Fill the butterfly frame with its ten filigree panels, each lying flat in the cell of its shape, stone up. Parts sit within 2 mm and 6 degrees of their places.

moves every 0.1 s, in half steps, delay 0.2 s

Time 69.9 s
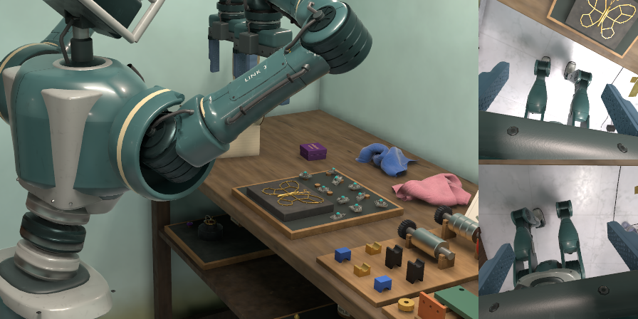C521 R511605611499600500566501425110e536562541 L497611680501600501566500425110e425569698

hold
B500501497
B501503488
B503507476
B504510465
B505513455
B506516445
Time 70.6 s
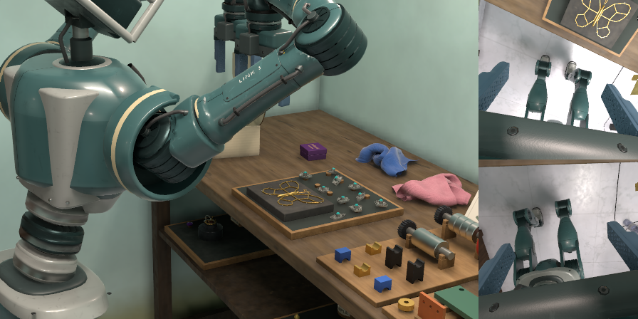C521 R512605608499600500562501422110e534562538 L501611678501600500562500422110e429569699

B507518437
B508519431
B509521427
B509522425
B510522423
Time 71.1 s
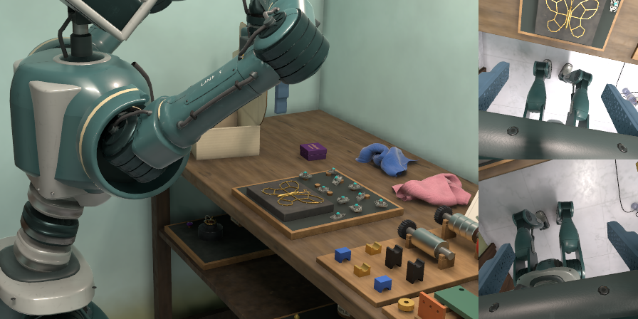C521 R512605598500600500543501410110e519562525 L518611668501600500543500410110e451569705

B509521424
B509520427
B508519431
B507517438
B506516445
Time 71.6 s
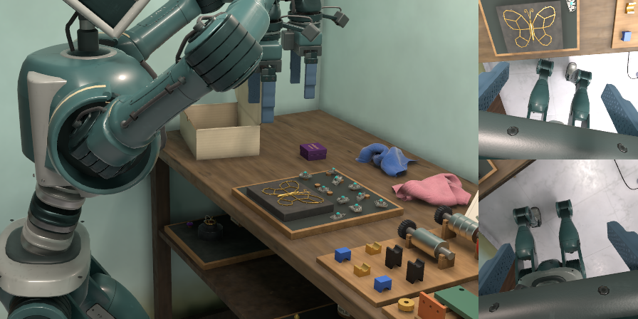C521 R510605586500600501515501401110e496562514 L536611651501600500515500401110e482569706

B505513455
B504510466
B503506477
B501503488
hold
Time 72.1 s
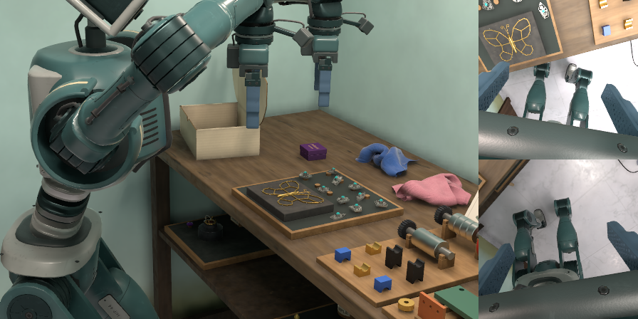C521 R507605579500600501498501400110e478562510 L543611639501600500498500400110e502569701

hold
hold
hold
L499500529500492500500
L499500560500484500500
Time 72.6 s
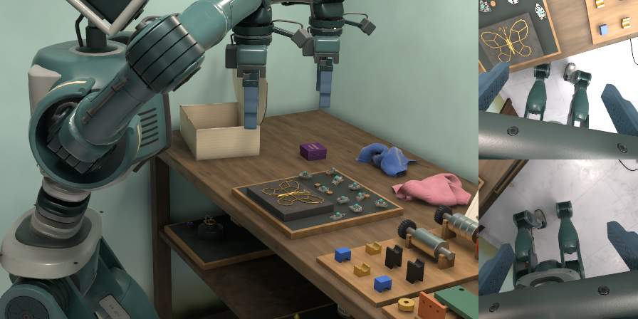C521 R506605578500600501496501400110e476562510 L544611638501600500496500400110e504569700

L498500586500478500500
L497504600500476500500
L497526598500474500500e462520569
L498552588501472502500e465526563
L498578562501472502500e479536548
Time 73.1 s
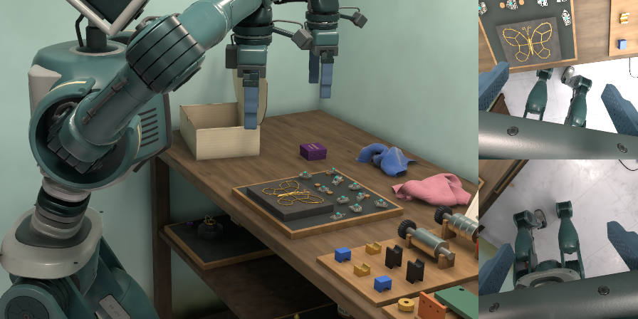C521 R506605578500600501496501400110e476562510 L543612658501600499514499401110e498572713

L498596541500472500500e488540536
L498600522500474500500e496538524
L499594512500476500500e502534515
L499576504500480500500e504526507
L499552502500486500500
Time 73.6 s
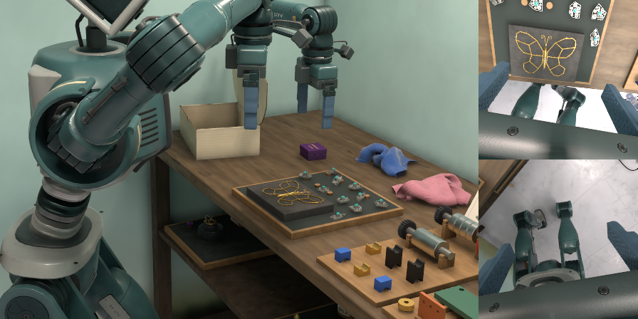C521 R506605578500600501496501400110e476562510 L543636671500600500539500408110e493582726

L500526500
hold
hold
L500498500
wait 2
L517516506502490494460
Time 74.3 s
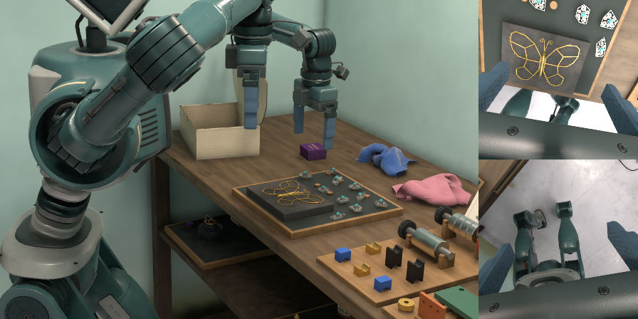C521 R506605578500600501496501400110e476562510 L543645671500600500547500412110e493586727

L536532513501482488460
L553548518499474481460
L564560523496468476460
L572566525494466474460
L572564525494466474460
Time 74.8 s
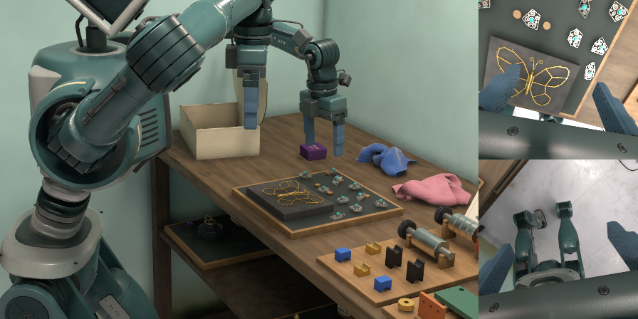C521 R506605578500600501496501400110e476562510 L552653674511599500559494420083e494588727

L567560521494468476460e512522495
L559558519491470477460
L538548514492476481468
L519540507495484486500
L508522502498492491500
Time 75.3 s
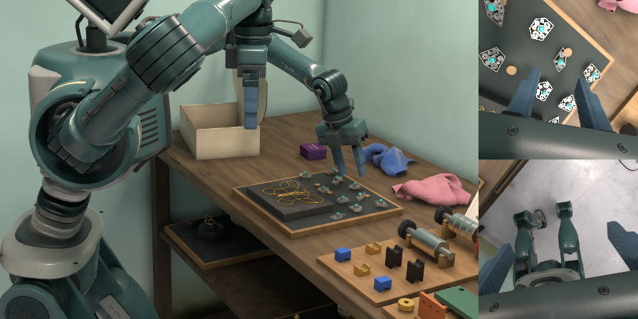C521 R506605578500600501496501400110e476562510 L570670680532595500577474442038e497596727

hold
hold
hold
L508516502
L514530504498500499500
L514534502
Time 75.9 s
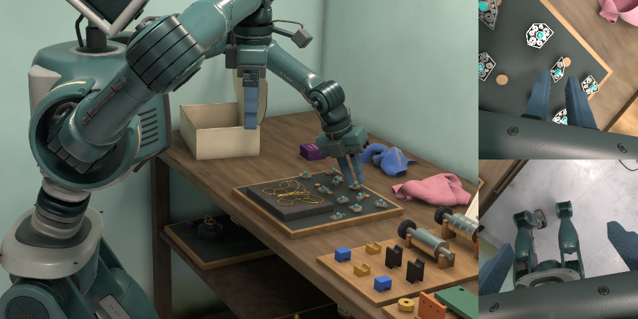C521 R506605578500600501496501400110e476562510 L571674681537593501579469446019e498599727

L510528501
L508518500
L504510501500500500488
hold
hold
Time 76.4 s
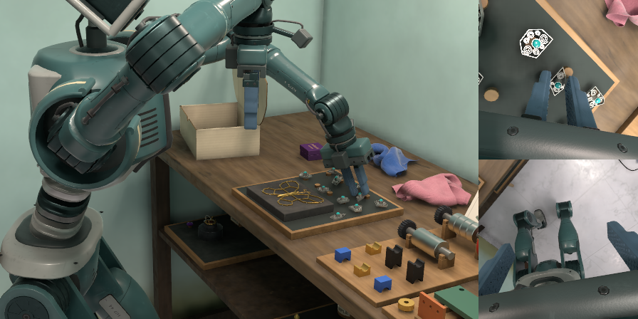C521 R506605578500600501496501400110e476562510 L574681681537593500578469446019e500602725

hold
L498498499
L494486498
L490472499502504501500
L487458495509524506500
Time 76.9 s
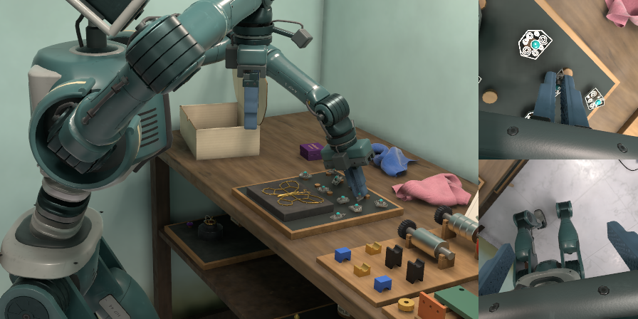C521 R506605578500600501496501400110e476562510 L574681681537593500578469446008e500602725

L478452488515546512500
L459460475520564518500e500466494
L439474464521576522500e502472492
L427486456519580523500
L425496454515582522500
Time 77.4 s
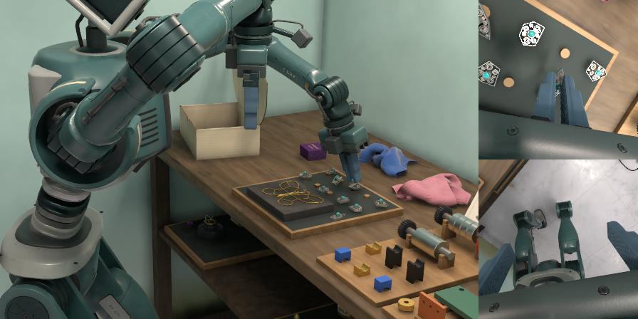C521 R506605578500600501496500400110e476562510 L568671678529596500560481422008e498596726

L425500456513582522500
L427502456509582521500
L441512464505572520500
L459524475502558517500e514506485
L479526486499532510500
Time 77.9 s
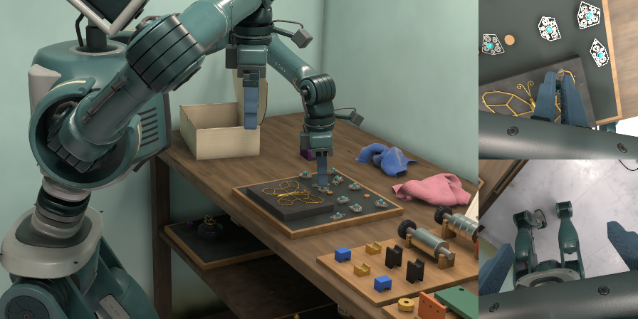C521 R506605578500600501496501400110e477562510 L548670666509600500489500401008e500594724

L493524496499510504500
hold
L502504501
hold
L500500500
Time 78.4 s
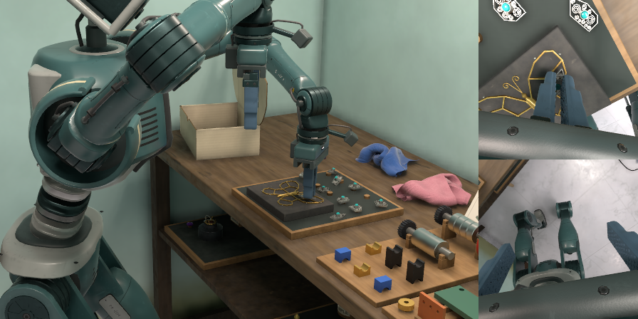C521 R506605578500600501496500400110e476562510 L542675663500600499462499407008e502596721

hold
L500504500502502501500
L502510501
L502514501
L500512500
L500506500
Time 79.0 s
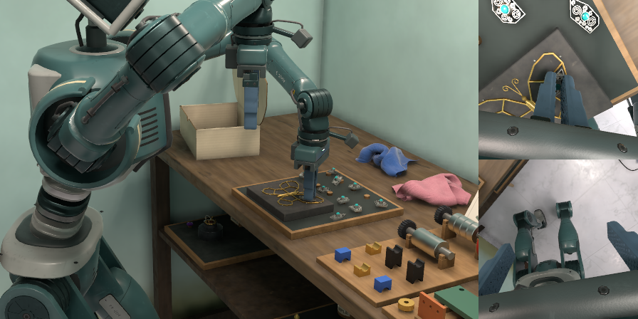C521 R506605578500600501496501400110e476562510 L543677663500600500462500408008e503597721

hold
hold
L500502500500500500507
hold
hold
hold
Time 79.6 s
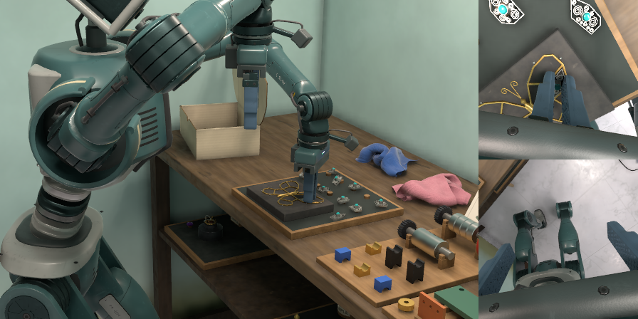C521 R506605578500600501496501400110e476562510 L543678663500600500462500408014e503597721

L500494500
L500480500
L512472493500496500504
L532474479500486500500
L554482467500480500500
L566494461500478500500
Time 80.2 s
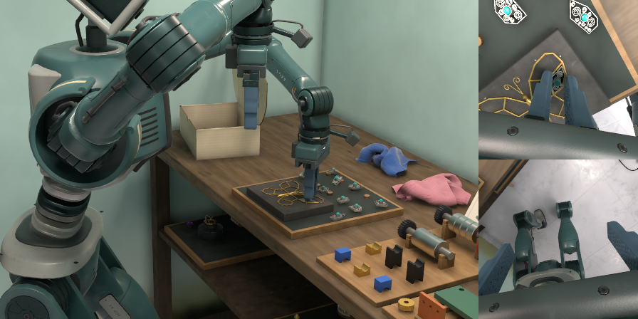C521 R506605578500600501496500400110e476562510 L543674662500600500463500407016e503596720

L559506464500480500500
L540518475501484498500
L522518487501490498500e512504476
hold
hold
